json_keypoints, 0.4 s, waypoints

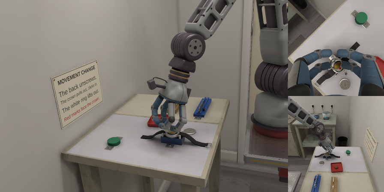R 638 343 59, 26 28 -93, 73 -69 -1, 10, tips 19 -16 128, 18 10 127, -18 21 131, -18 -22 131. Camera 388 1004 417, 39 -86 -33, -92 -39 -9
{"arm": {"points": [607.6, 309.8, 170.3, 627.6, 353.4, 59.3, 649.1, 332.9, 59.1], "thumb": [18.8, -16.0, 128.0], "index": [18.4, 9.7, 126.8], "middle": [-18.4, 21.3, 130.5], "ring": [-18.4, -22.1, 130.6]}}

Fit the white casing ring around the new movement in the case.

{"arm": {"points": [603.0, 295.1, 161.7, 623.1, 338.2, 50.6, 644.4, 317.9, 50.4], "thumb": [18.8, -16.3, 128.3], "index": [18.4, 9.4, 126.7], "middle": [-18.4, 12.3, 126.6], "ring": [-18.4, -13.2, 126.6]}}
